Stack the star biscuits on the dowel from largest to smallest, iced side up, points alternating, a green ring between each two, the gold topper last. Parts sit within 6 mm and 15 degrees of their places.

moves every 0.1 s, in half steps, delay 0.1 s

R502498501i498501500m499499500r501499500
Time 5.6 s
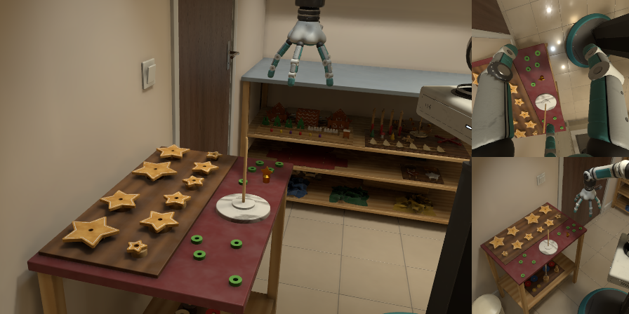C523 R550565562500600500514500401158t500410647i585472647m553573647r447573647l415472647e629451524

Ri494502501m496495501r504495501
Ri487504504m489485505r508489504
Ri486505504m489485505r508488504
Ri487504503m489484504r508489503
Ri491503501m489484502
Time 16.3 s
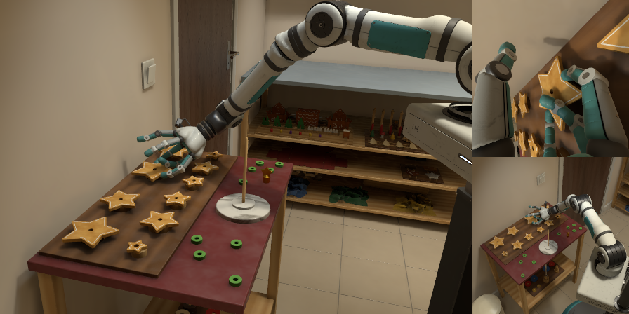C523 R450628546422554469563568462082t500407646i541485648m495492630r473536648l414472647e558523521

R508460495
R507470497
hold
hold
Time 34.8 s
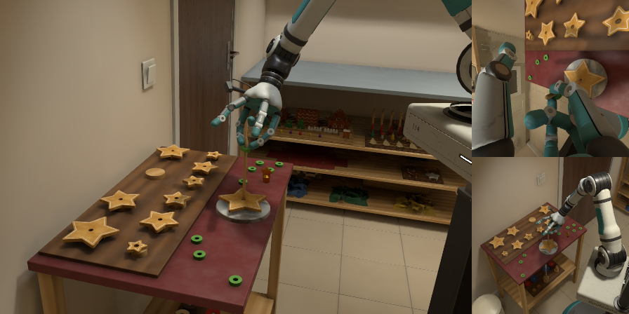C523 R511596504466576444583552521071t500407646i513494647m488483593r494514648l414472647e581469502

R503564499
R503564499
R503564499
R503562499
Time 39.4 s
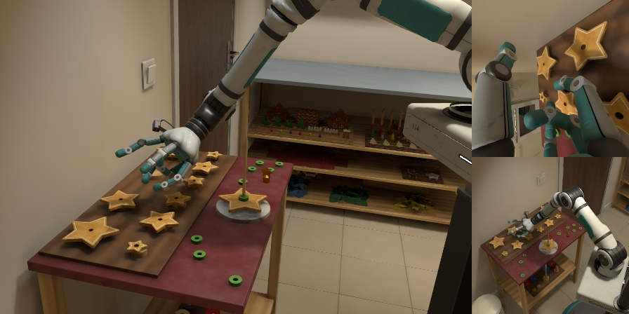C523 R451615482439558446574566487076t500407646i523492647m488483593r486520647l414472647e551501494

R433532433497506505500
R438528441498506503500
R447522453
R456516464500502504500
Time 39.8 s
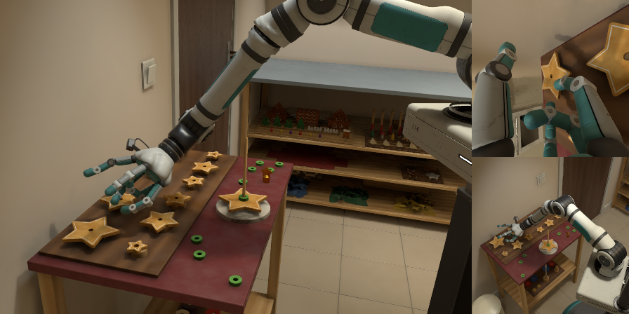C523 R438621470436556447573567483076t500407646i523492647m488483593r486520647l414472647e546509488

R471510475
R483506485499502502500
hold
hold
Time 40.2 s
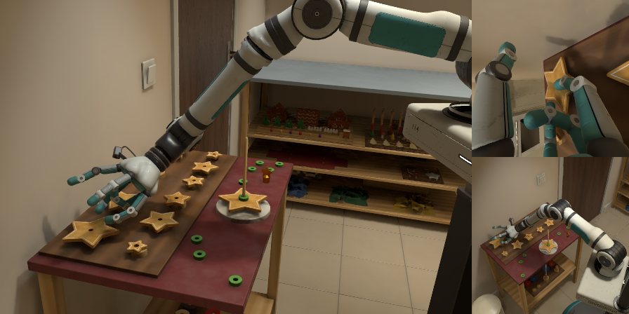C523 R432623465435555447571568482076t500407646i523492647m488483593r486520647l414472647e543516485

R502498501
hold
Ri508498499m501501509r495506499
Rm503504514
Ri508498499m503505513r495506499
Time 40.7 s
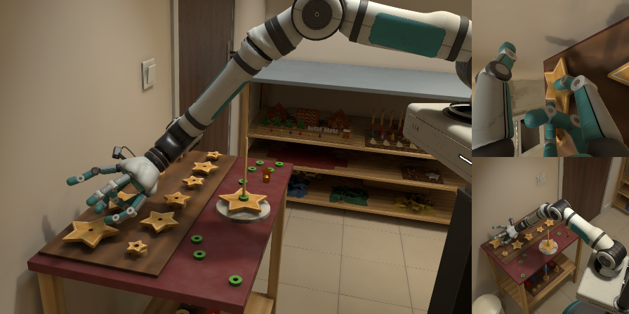C523 R432624465435554447571568482079t500407646i527491646m488484600r483523646l414472647e543516485

Ri510497500m503504511r494508500
Ri511496501m502502509r493509501
Ri512496501r493510501
Ri512496500m501501506r493510500
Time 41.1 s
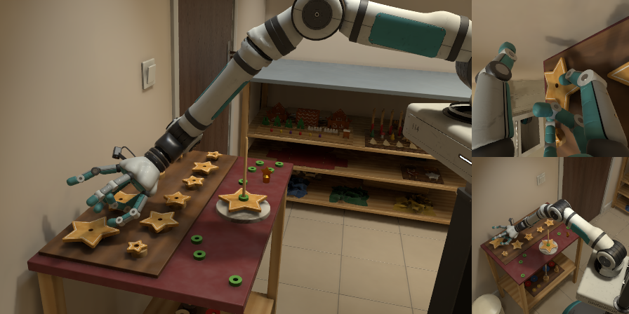C523 R432624465435554447571568482082t500407646i537488646m491487611r477531646l414472647e543516485

Ri508498500m500501506r495507500
Rm500501506
Rm501501506
Rm501502506
Rm501502506
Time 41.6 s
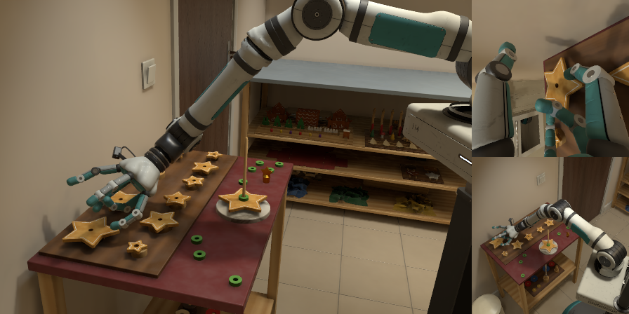C523 R432624465435554447571568482088t500407646i546485646m492489619r472539647l414472647e543516485

Rm501502506
R501500498m502502505
R493506493m502502505
R483512485
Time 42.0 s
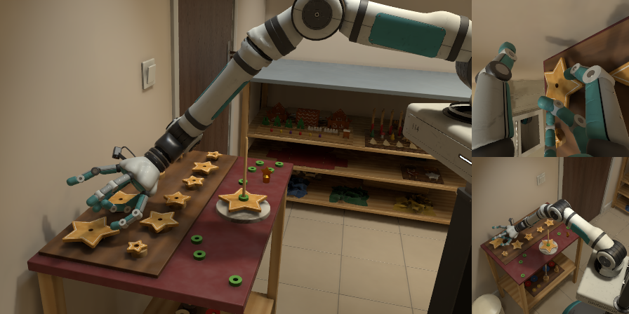C523 R432624465435554447571568482086t500407646i546485646m493491626r472539647l414472647e543516485

R483520485
R489522491
R498520496
R500514500
